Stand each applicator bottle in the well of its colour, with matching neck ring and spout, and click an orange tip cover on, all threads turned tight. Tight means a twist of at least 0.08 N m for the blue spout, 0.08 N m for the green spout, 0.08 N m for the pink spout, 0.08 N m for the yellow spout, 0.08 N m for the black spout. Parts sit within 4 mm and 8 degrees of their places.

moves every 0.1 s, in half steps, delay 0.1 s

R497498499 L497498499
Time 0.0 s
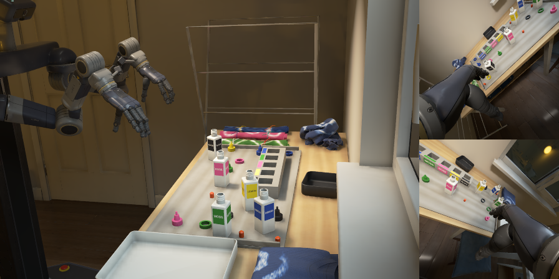C518 R434598596500600500591500458096t515488623i521606624m504606625r487607622l472604602e370600644 L441601704500600500409500542096t515512623i521394624m504394625r487393622l472396602e388598769

hold
Li501500500r500511501l500502501
Li502500500m501500500r500542494l502524507
Li502500500m502500500r502563467l506554496
Lr503549448l507560468
Ll504536455
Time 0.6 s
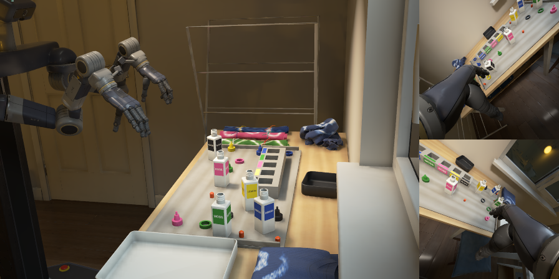C518 R434598596500600500591500458096t515488623i521606624m504606625r487607622l472604602e370600644 L441601704500600500409500542096t515512623i523395624m505394625r489452600l476440604e388598769

Ll501509466
Ll500499488
Lr500499495l501500495
Ll501499497
Ri501500500r500489501l500498501 Ll500499497
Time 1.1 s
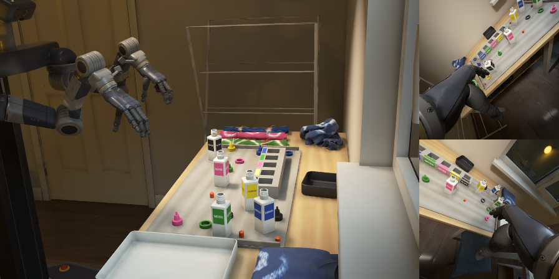C518 R434598596500600500591500458096t515488623i521606624m504606625r487607622l472604602e370600644 L441601704500600500409500542096t515512623i523394624m506394625r490460568l479462562e388598769

Ri502500500m501500500r500458494l502476507
Rm502500500r502437467l506446496
Rm502500500r503452448l507440467
Ri501500500l505464455
Rl501491466
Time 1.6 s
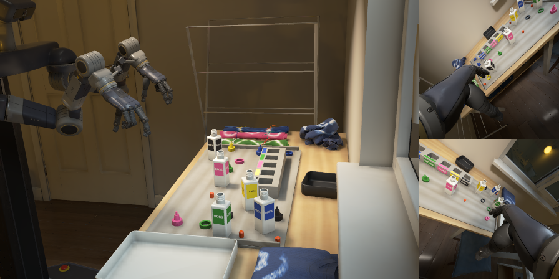C518 R434598596500600500591500458096t515488623i523606624m506606625r490540579l478540584e370600644 L441601704500600500409500542096t515512623i523394624m506394625r490460566l479461560e388598769

Rl500501485
Rr500500498l500501496
R497496499r500500496l500501498 L497496499
R497488499r500501497e500490500 L497488499e500490500
R497478499r500500498e500478500 L497476499e500478500
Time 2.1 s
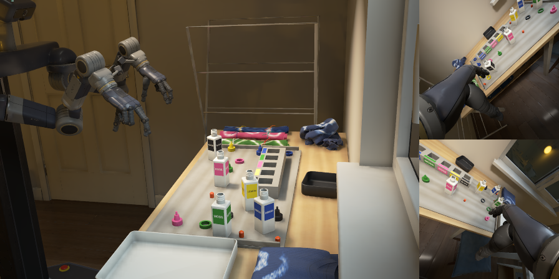C518 R434597596500600500591500458096t515488623i524605624m506606625r490540568l478539560e371600644 L441600704500600500409500542096t515512623i523394624m506394625r490460566l479461560e388598769

R495466498r500500499e500468500 L497466499e500468500
R495458498e502460499 L495456498e502460499
R497448499e504452498 L496448497e506454499
R497450499e504454498 L497450499e506454499
R497460499e502462499 L497460499e502462499
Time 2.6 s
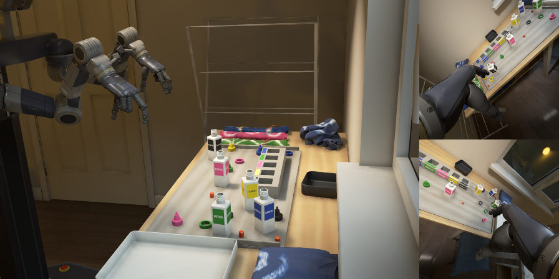C518 R434586596500600500591500458096t515488623i524605624m506606625r490540566l478539560e371590644 L441589704500600500409500542096t515512623i523394624m506394625r490460566l479461560e389588769

R497466499e499466498 L497466499e499468498
R497460499e500462500 L497460499e500462500
R497460499e500460500 L497458499e500460500
R497460499e500460500 L496458500e500460500
R497462499e500462500 L496460500e500462500
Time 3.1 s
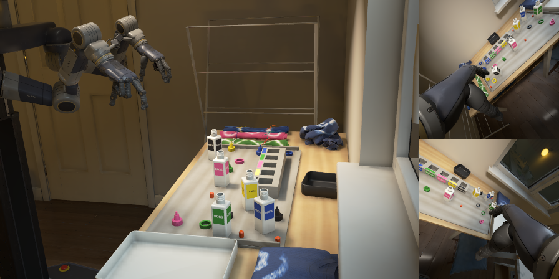C518 R434576596500600500591500457096t515488623i524605624m506606625r490540566l478539560e371579644 L441578704500600500409500542096t515512623i523394624m506394625r490460566l479461560e389577769

R497462499e500464500 L497462499e500464500
R497464499e499464498 L497464499e499466498
R495458498e500460500 L496458497e502460499
R495458498e500460500 L496458497e502460499
R497460499e500462500 L497460499e500462500
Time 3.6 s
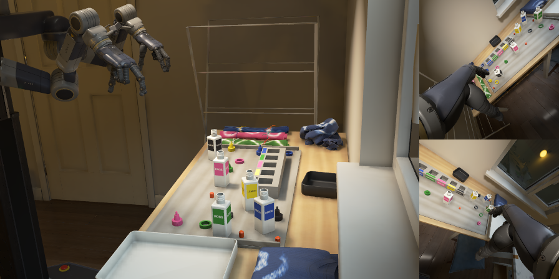C518 R434565596500600500591500457096t515488623i524605624m506606625r490540566l478539560e371568644 L441567704500600500409500542096t515512623i523394624m506394625r490460566l479461560e389566769

R497462499e500462500 L497462499e500464500
R497460499e500462500 L497460499e502462499
R497460499e500462500 L497460499e502462499
R496462497e499462498 L496460500e500464500
R496462497e499462498 L495462498e499464498
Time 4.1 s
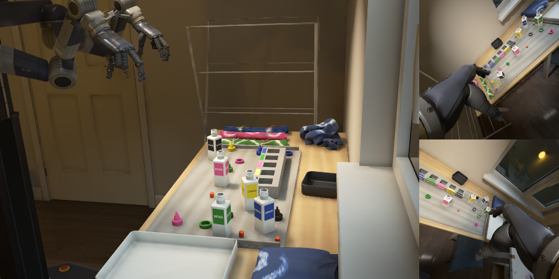C518 R434554596500600500591500458096t515488623i524605624m506606625r490540566l478539560e371558644 L441557704500600500409500542096t515512623i523394624m506394625r490460566l479461560e389555769

R496466500e498464501 L496466497e497466499
R496476500e496474502 L497474499e496472500
R497488499e498486501 L497486499e497486499
L497494499
hold
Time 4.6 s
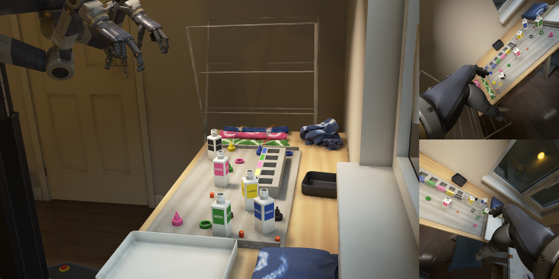C518 R434548596500600500591500458096t515488623i524605624m506606625r490540566l478539560e370550644 L441551704500600500409500542096t515512623i523394624m506394625r490460566l479461560e388548769

R496496497
hold
hold
B501501500
B506502502
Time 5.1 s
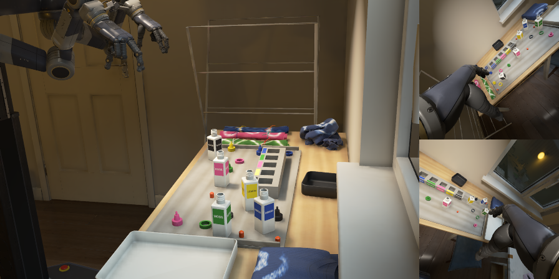C518 R434548596500600500591500458096t515488623i524605624m506606625r490540566l478539560e370550644 L441551704500600500409500542096t515512623i523394624m506394625r490460566l479461560e388548769

B512505504
B519508506
B525511507
B531514508
B536516510
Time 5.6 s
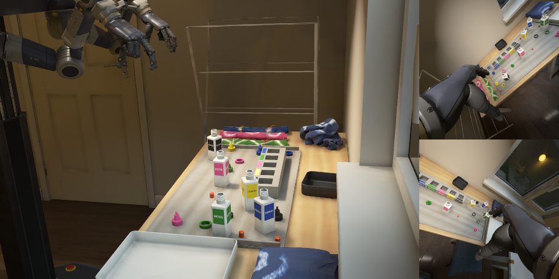C518 R443548598500600500591500459096t515488623i524605624m506606625r490540566l478539560e379550644 L448550706500600500409500541096t515512623i523394624m506394625r490460566l479461560e395548770

B540518512
B544520513
B548521514
B551523515
B554524516
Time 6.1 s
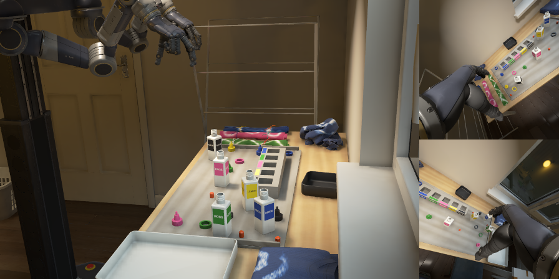C518 R475548605500600500593500464096t515488623i524605624m506606625r490540566l478539560e406550647 L475550713500600500407500536096t515512623i523394624m506394625r490460566l479461560e415548773

B555525516
B556525516
B556525516
B555524516
B554524516
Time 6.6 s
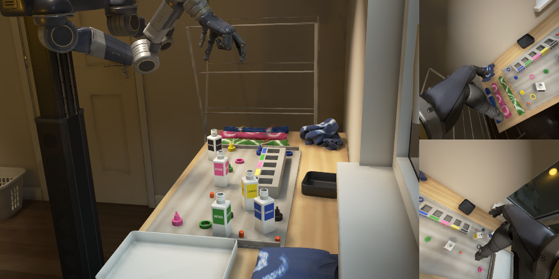C518 R513548615500600500595500470096t515488623i524605624m506606625r490540566l478539560e440550653 L506551723500600500405500530096t515512623i523394624m506394625r490460566l479461560e442548780

B552523515
B549522514
B545520513
B542519513
B537517511
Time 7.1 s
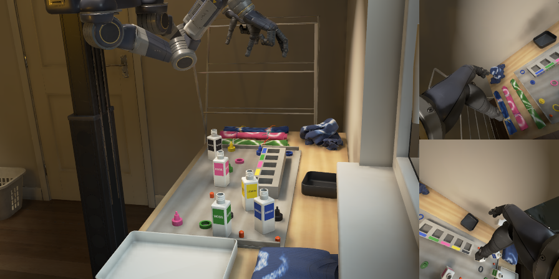C518 R545548626500600500597500475096t515488623i524605624m506606625r490540566l478539560e471550661 L533551734499600500403500525096t515512623i523394624m506394625r490460566l479461560e466548787

B532514509
B527511508
B521509506
B514506504
B508504502
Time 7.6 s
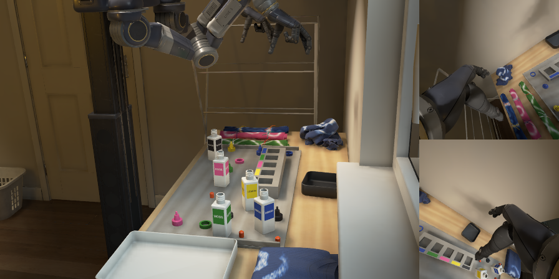C518 R562548633500600500598500478096t515488623i524605624m506606625r490540566l478539560e490550666 L546551740499600500402500522096t515512623i523394624m506394625r490460566l479461560e480548792

hold
hold
hold
hold
hold
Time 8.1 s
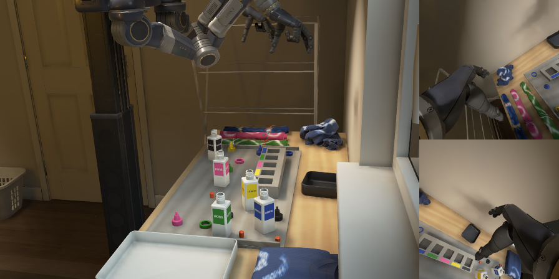C518 R564548634500600500598500478096t515488623i524605624m506606625r490540566l478539560e492550666 L547550741500600500402500521096t515512623i523394624m506394625r490460566l479461560e482548792

hold
hold
hold
hold
R496498497
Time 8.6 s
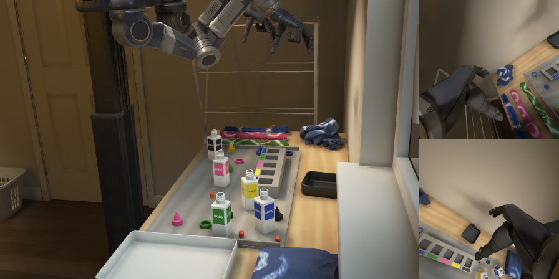C518 R565548634500600500598500478096t515488623i524605624m506606625r490540566l478539560e492550666 L548551741500600500402500522096t515512623i523394624m506394625r490460566l479461560e482548792

R499496494499502498500
R501492488498504496500
R502484481498504492500e507506487
R503476476496506488500e512506480
R504470469495510487500e513508478
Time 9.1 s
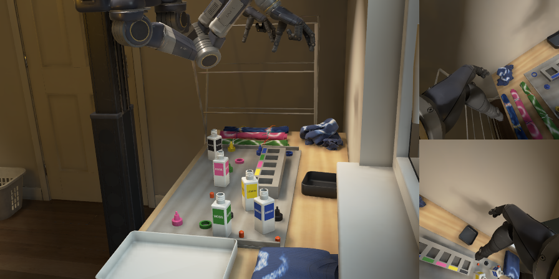C518 R565545631504600498597496476096t515488623i524605624m506606625r490540566l478539560e493550665 L548551741500600500402500522096t515512623i523394624m506394625r490460566l479461560e482548792

R505464461495512482500e515510472
R505458457494512480500e518512464
R504452455492512480500e519514459
R503446453490514476500e517516455
R501442454490514471500e517518451
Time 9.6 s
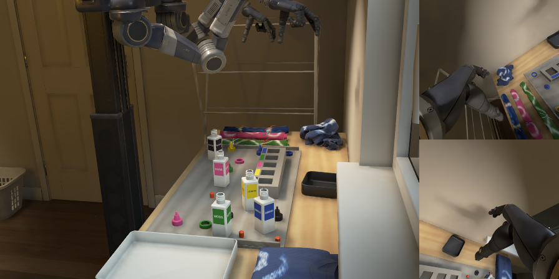C518 R568534620521597490591477466096t515488623i524605624m506606625r490540566l478539560e497553657 L548551741500600500402500522096t515512623i523394624m506394625r490460566l479461560e482548792

R500438455487512471500e516518444
R495438460487512471500e516518438
R493438465486510469500e512520435
R491440473485508470500e509522430
R488444481483504471500e506522427
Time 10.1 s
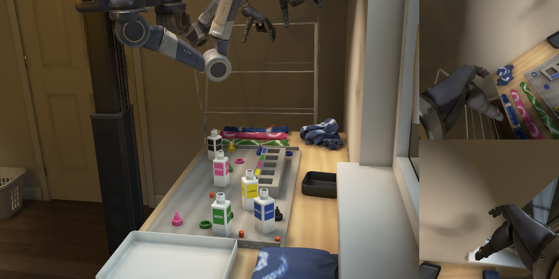C518 R569517609545586475576448461096t515488623i524605624m506606625r490540566l478539560e502558641 L548551741500600500402500522096t515512623i523394624m506394625r490460566l479461560e482548792

R488452490481500472500e499522424
R487462502482498473500e494522422
R488474511482494478500e490522420
R489484517481490480500e485520418
R489496522481488485500e480516416
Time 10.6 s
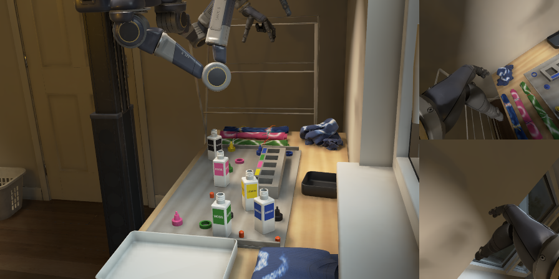C518 R567505609565566462561425474096t515488623i524605624m506606625r490540566l478539560e501564620 L548551741500600500402500522096t515512623i523394624m506394625r490460566l479461560e482548792

R489512523481486489500e474514414
R489526522481486494500e468512415
R488538520484484499500e463508415
R489552517485484506500e459502415
R486568512485484510500e454500418
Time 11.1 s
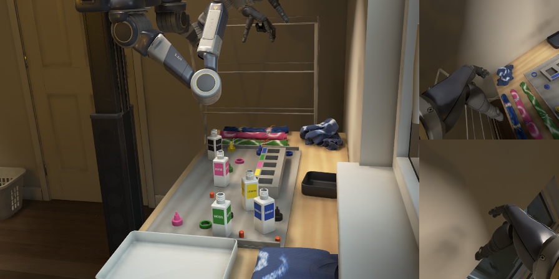C518 R565511615574555461558419496096t515488623i524605624m506606625r490540566l478539560e493567597 L548551741500600500402500522096t515512623i523394624m506394625r490460566l479461560e482548792

R483582506485486514500e447500422
R480592501488486520500e443498428
R474602498492488524500e439496434
R467610497496488527500e436494441
R459616494499490530500e434494446
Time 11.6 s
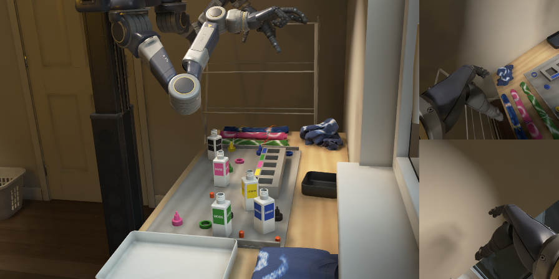C518 R560537617568563463571431512096t515488623i524605624m506606625r490540566l478539560e478567576 L548550741500600500402500522096t515512623i523394624m506394625r490460566l479461560e482548792

R451618492503492532500e433494453
R444616491507492535500e433494460
R436612493509494536500e434494467
R430606495511496535500e436496472
R427600497515498533500e438496480
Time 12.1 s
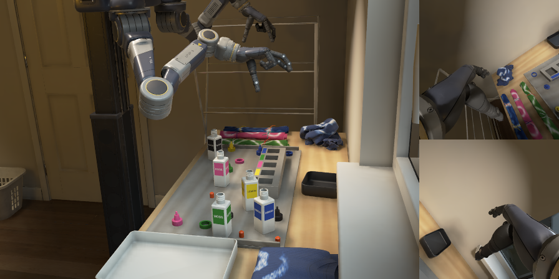C518 R545570615548583471588454515096t515488623i524605624m506606625r490540566l478539560e459566564 L548550741500600500402500522096t515512623i523394624m506394625r490460566l479461560e482548792

R424590501515500530500e442494483
R423580503515502530500e446494487
R425570507515502530500e451496492
R427562511516502528500e454496494
R432552512516502523500e458496497
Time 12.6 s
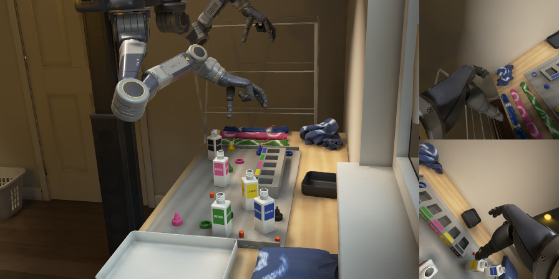C518 R526592616525595483597477510096t515488623i524605624m506606625r490540566l478539560e442566559 L548550741500600500402500522096t515512623i523394624m506394625r490460566l479461560e482548792

R439542513515504521500e463498499
R444534513512504519500
R453528513511502517500
R461522511511502512500
R469514509507502510500
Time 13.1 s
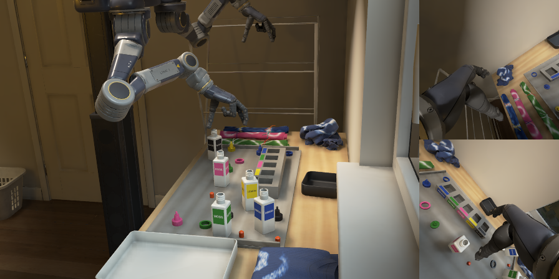C518 R509604621506600495600495506096t515488623i524605624m506606625r490540566l478539560e432565559 L548550741500600500402500522096t515512623i523394624m506394625r490460566l479461560e482548792

R477508507506502508500
R486506503
hold
hold
hold
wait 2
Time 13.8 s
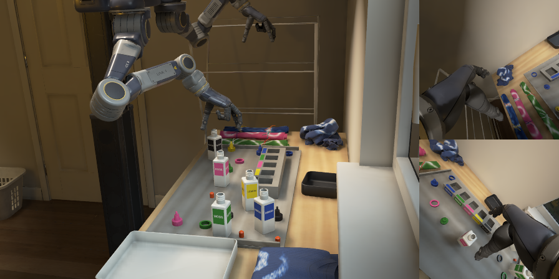C518 R504606622500600500600500504096t515488623i524605624m506606625r490540566l478539560e428565559 L548551741500600500402500522096t515512623i523394624m506394625r490460566l479461560e482548792

R496498500
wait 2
R497500499
hold
R497506499500504500500t500507501i500489501m500493500
R497516499500512500500t500512501i500485501m500488500
R499534498500522500500t500513501i500487500m500488500
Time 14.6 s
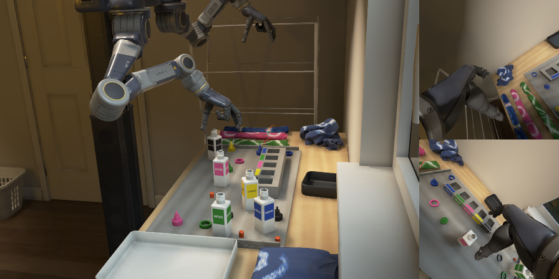C518 R503607622500600500600500503096t515490624i524602625m506604625r490540566l478539560e428565560 L548550741500600500402500522096t515512623i523394624m506394625r490460566l479461560e482548792

R499556498500534500500t500512500i500490500m500488500
R498566501500540500500t500506500i500495500m500490500
R498566501500540500500t500505500i500497500m500495500
R498558501500532500500m500499500
R498544501500518500500t500509500i500496500m500498500r500500498l501500498
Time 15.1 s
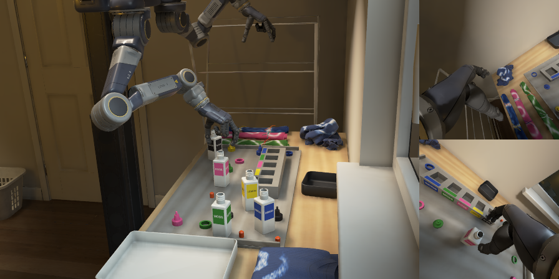C518 R504621622500600500596500472065t515506624i524586625m506586625r490540566l478539560e426577570 L548550741500600500402500522096t515512623i523394624m506394625r490460566l479461560e482548792

R497528499t500501500i500499500m500499500r500500499l501500500
R499512498500502500500t500499500m500499500
Rt500498500r500500501
R497498499i500501500
hold
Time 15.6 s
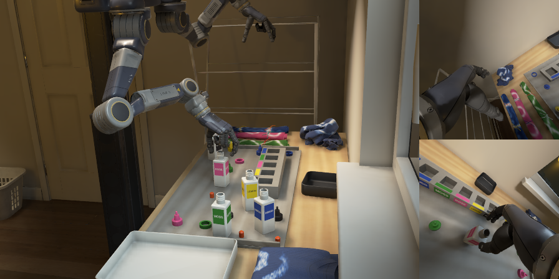C518 R504628622500600500593500464061t515509624i524584625m506585625r490540565l479539560e426580572 L548551741500600500402500522096t515512623i523394624m506394625r490460566l479461560e482548792

Re512494492
Re528484476
Re544474467
Re550468466
Re553466468
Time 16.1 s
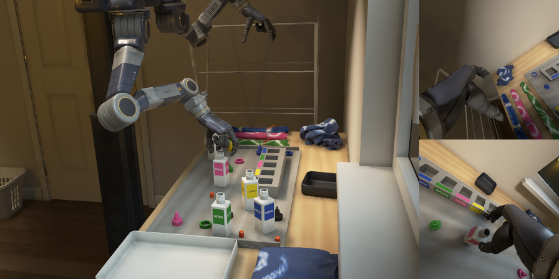C518 R504628622500600500593500464061t515509624i524585625m506585625r490540566l479539560e431576568 L548551741500600500402500522096t515512623i523394624m506394625r490460566l479461560e482548792

Re553466473
hold
hold
R496518502t500502500i500497500m500497500
R495538503t500505500i500495500m500495500e505504504
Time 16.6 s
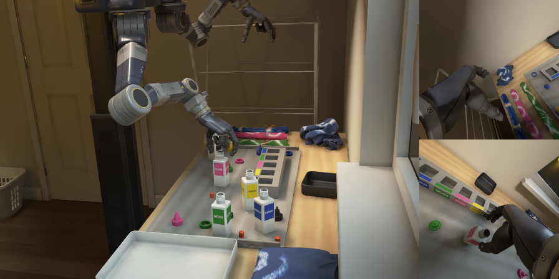C518 R504628622500600500593500464061t515509624i524585625m506585625r490540566l479539560e441570562 L548551741500600500402500522096t515512623i523394624m506394625r490460566l479461560e482548792

R496540502499500498500i500495500m500495500
R497532499t500504500i500495500m500495500
R497520499t500504500i500495500m500495500
R497512499t500504500i500495500m500495500
Rt500504500i500495500m500495500
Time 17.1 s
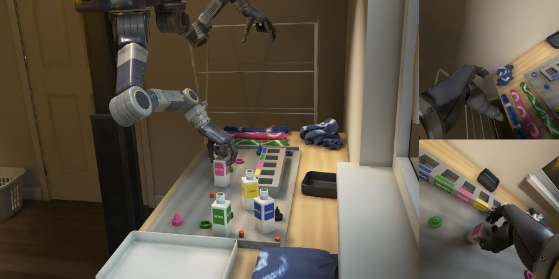C518 R503637622500600500593500464046t515515624i524576625m506577625r490540566l479539560e441571563 L548551741500600500402500522096t515512623i523394624m506394625r490460566l479461560e482548792

Rt500504500i500495500m500495500
Rt500499500i500499500m500495500
Rt500503500i500499500m500499500
Rt501511498i500496499m500497498r500500498l500500498
R497496499t501518497i499492499m500494498r500500497
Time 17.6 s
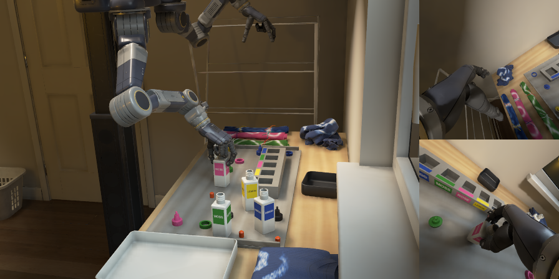C518 R503637622500600500593500464042t515516625i524573626m506573626r490540566l479539560e441571564 L548551741500600500402500522096t515512623i523394624m506394625r490460566l479461560e482548792

R500482500t501518496i499491498m500492497r500500497l500500497
R506462504t501518497i499490498m500491498r500500497
R531442511500496500500r500500497l501500498
R557432518500494500500i499490498r500500497l501501498
R581438526500492500500r500500497l501501498e564520528
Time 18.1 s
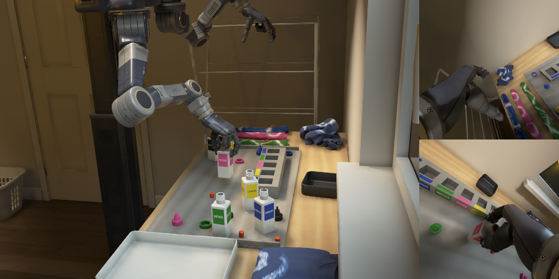C518 R508628624500600500594500466039t515519624i524572625m506573625r490540561l479539556e443572564 L548550741500600500402500521096t515512623i523394624m506394625r490460566l479461560e482548792

R595448532500490500500t501518496r500500497l500500498e581516535
R604462537500490500500l500500498e587508539
R606476536500490500500e589498538
R601496531501490497500r499501498l500501498e580490533
R588512527501492497500
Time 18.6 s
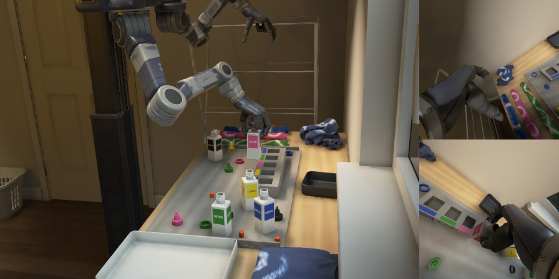C518 R533618632499600500596501474039t515519624i524572625m506573625r491540558l479540553e465574573 L548551741500600500402500522096t515512623i523394624m506394625r490460566l479461560e482548792

R557526516501494497500
R528532506m500491497r500502499l500501499
R508522498
L496498497
hold
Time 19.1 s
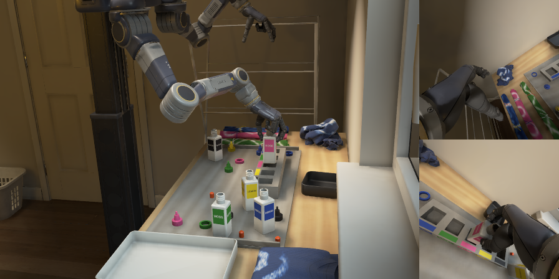C518 R547624637499600500598501478039t515518624i524572625m507572625r490542556l478542551e474574579 L548551741500600500402500522096t515512623i523394624m506394625r490460566l479461560e482548792

hold
R499498498499500498500
hold
hold
R496504497502500499500
R496510497504502498500
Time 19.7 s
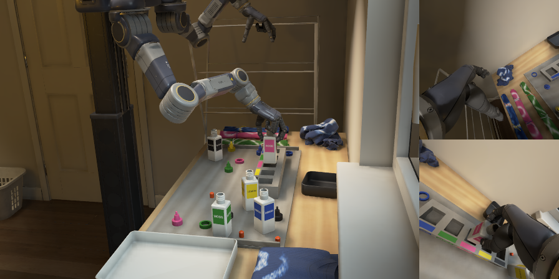C518 R547624637500600500598500478039t515518624i524572625m507572625r490542556l478542551e473574579 L548551741500600500402500522096t515512623i523394624m506394625r490460566l479461560e482548792

R498518496
R498524496
R496528497e496504502
R497532499t502518496r500501500e497504504
R499530498
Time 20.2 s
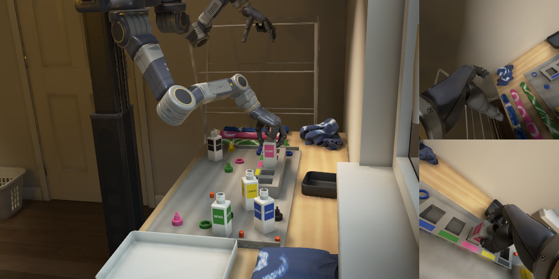C518 R547628637501600501597500477039t515518624i524572625m507572625r490542556l478542551e471576579 L548551741500600500402500522096t515512623i523394624m506394625r490460566l479461560e482548792

R497526499
R496516497
hold
hold
hold
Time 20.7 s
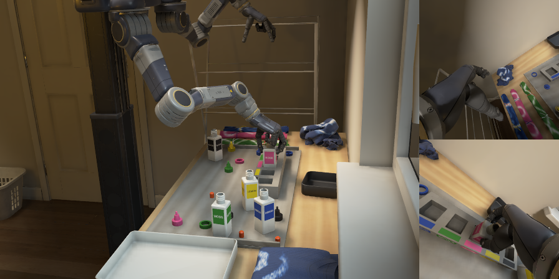C518 R547635637501600501597499477039t515518624i524572625m507572625r490543556l478542551e470578580 L548551741500600500402500522096t515512623i523394624m506394625r490460566l479461560e482548792

R499500498
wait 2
Rt501509499i499495499m500496499
Rt500501500i500500501m500499500
Rt500499500i500502500m500502500
Rt500498500i500503500m500503500
Rt500497500i500504500m500504500
Rt500493500i500509500m500508500r500499502l500499501
Rt500492500i500509500m500509500r500497503l501497503
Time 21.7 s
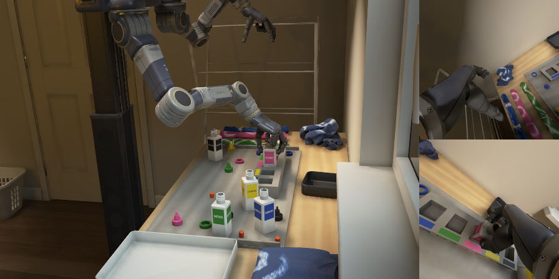C518 R547635636501600501597500477046t515515624i524575626m507575625r490543556l478542551e470578580 L548551741500600500402500522096t515512623i523394624m506394625r490460566l479461560e482548792

Rt500496500r500498506l500499504
Rr500499504l500499503
Rl500501504
R497498499i500501500r500500502
R497496499
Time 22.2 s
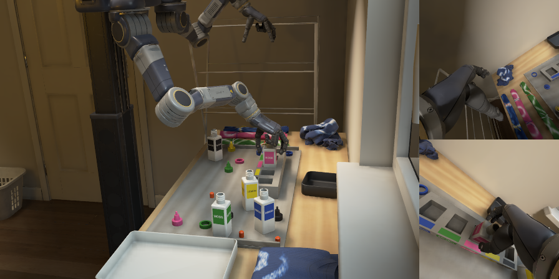C518 R547635637501600501597500477061t515509624i524584626m507584625r490540562l478540556e470578580 L548551741500600500402500522096t515512623i523394624m506394625r490460566l479461560e482548792

R497484499r500500502l500500501
R499464498r500500502
R495448489500506500500r500500502l500499501e507486487
R488440472500516500500r500500502e500486482
R479444446500528500500e486494480
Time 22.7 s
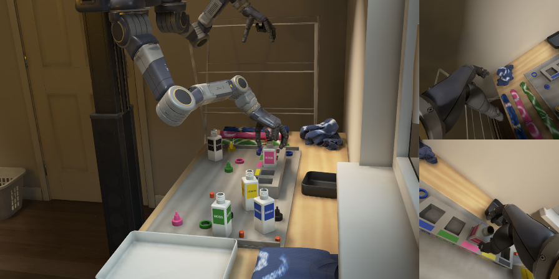C518 R547628636501600501597499476061t515509624i524585626m507584625r490540565l478540558e471576579 L548551741500600500402500522096t515512623i523394624m506394625r490460566l479461560e482548792

R468454420501542502500l501500501e468502481
R462466403501552502500e460506482
R461476397498558501500l501499501e456510484
R460486395498558501500e459512490
R460494395498558501500e458510492
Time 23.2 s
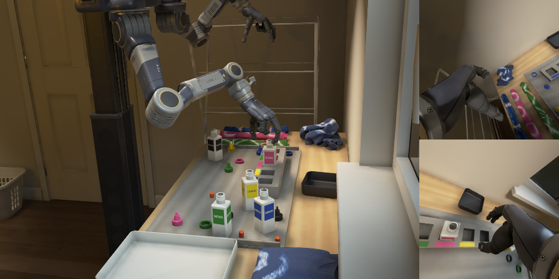C518 R539616614501600501579500439061t515509624i524585626m507584625r490540566l479539560e462577574 L548551741500600500402500522096t515512623i523394624m506394625r490460566l479461560e482548792

R460502395498558501500e460510496
R460510395499558503500e462510499
R462522398499556503500e466512504
R464536408498552501500e468514507
R473546430498538501500e475514508
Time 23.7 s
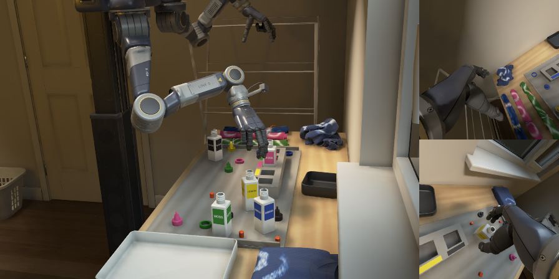C518 R528618586500600500536500407061t515509624i524585626m507584625r490540566l479539560e450580573 L548550741500600500402500522096t515512623i523394624m506394625r490460566l479461560e482548792

R485548463500520500500e485512510
R493536486500508500500
R496516497
R498502501
hold
